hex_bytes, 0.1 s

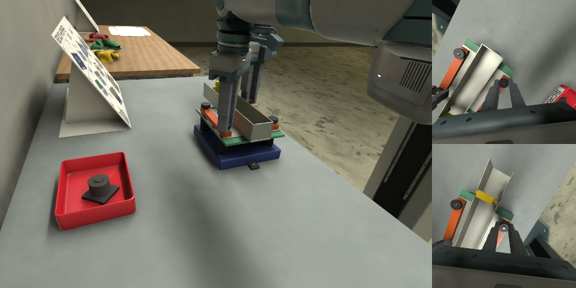R 116 266 709, 0 100 0, 75 0 66, 25. L 41 265 537, 0 100 0, -39 0 -92, 25. Base. Camera 1175, 4 51 86, 100 -7 0

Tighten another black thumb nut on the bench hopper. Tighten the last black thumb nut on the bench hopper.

8008008008027FE897E49800800800802800896E32800800800
